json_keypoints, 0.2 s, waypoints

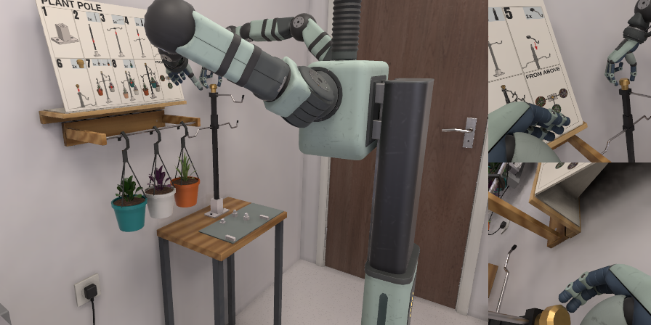R 637 -241 1266, 0 -12 -99, 67 74 -9, 36, tips 13 15 105, 20 63 106, 5 63 105, -8 34 55. L 494 64 1288, -4 -70 -72, -92 30 -24, 81, tips 13 10 103, 18 -89 104, 3 -89 105, -11 -90 102. Base. Camera -214 917 1333, 50 -82 -26, -85 -52 -1
{"right": {"points": [636.7, -226.4, 1385.4, 618.5, -261.7, 1268.7, 656.0, -220.4, 1263.8], "thumb": [12.6, 14.7, 104.6], "index": [19.6, 63.3, 105.5], "middle": [5.0, 63.3, 105.3], "ring": [-8.2, 33.8, 55.3]}, "left": {"points": [498.3, 147.8, 1373.9, 447.6, 79.0, 1275.8, 540.6, 49.2, 1300.2], "thumb": [12.6, 10.3, 103.3], "index": [17.8, -89.0, 104.3], "middle": [3.3, -89.5, 105.3], "ring": [-10.6, -90.1, 102.1]}, "base": [0.0, 0.0, 0.000]}

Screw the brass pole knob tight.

{"right": {"points": [631.8, -231.5, 1383.3, 631.9, -272.0, 1266.8, 646.8, -217.0, 1261.7], "thumb": [12.8, 14.0, 104.6], "index": [20.0, 63.7, 105.5], "ring": [-8.2, 33.8, 55.4]}, "left": {"points": [498.4, 147.8, 1373.7, 447.6, 78.5, 1276.0, 540.8, 49.3, 1300.1]}, "base": [-0.5, -0.3, -0.001]}
